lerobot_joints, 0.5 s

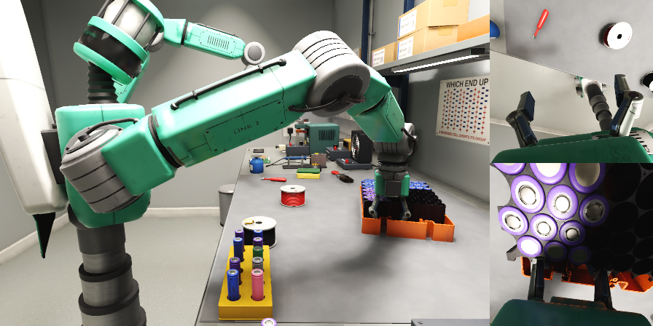R joints 117 23 34 69 -46 -63 -22, 636 -321 14, 0 0 -100, 69 -72 0, 44. L joints 155 -5 16 81 -2 -73 18, 523 145 260, 0 0 -100, 0 -100 0, 116. Torso joints 242. Base. Camera 1 -796 328, 44 87 -20, 89 -46 -3
{"right_j1.pos": 117.4, "right_j2.pos": 23.1, "right_j3.pos": 33.6, "right_j4.pos": 69.2, "right_j5.pos": -45.9, "right_j6.pos": -63.1, "right_j7.pos": -21.7, "right_grip.pos": 38, "left_j1.pos": 154.6, "left_j2.pos": -5.4, "left_j3.pos": 16.3, "left_j4.pos": 80.6, "left_j5.pos": -2.4, "left_j6.pos": -73.4, "left_j7.pos": 17.7, "left_grip.pos": 100, "t1.pos": 241.5, "forward.pos": 0.0, "left.pos": 0.0, "turn_left.pos": 0.0}

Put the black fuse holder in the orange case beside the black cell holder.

{"right_j1.pos": 118.9, "right_j2.pos": 23.2, "right_j3.pos": 33.6, "right_j4.pos": 69.3, "right_j5.pos": -45.4, "right_j6.pos": -64.4, "right_j7.pos": -22.0, "right_grip.pos": 46, "left_j1.pos": 154.7, "left_j2.pos": -5.4, "left_j3.pos": 16.3, "left_j4.pos": 80.7, "left_j5.pos": -2.4, "left_j6.pos": -73.4, "left_j7.pos": 17.7, "left_grip.pos": 100, "t1.pos": 241.5, "forward.pos": 0.0, "left.pos": -0.2, "turn_left.pos": 0.0}
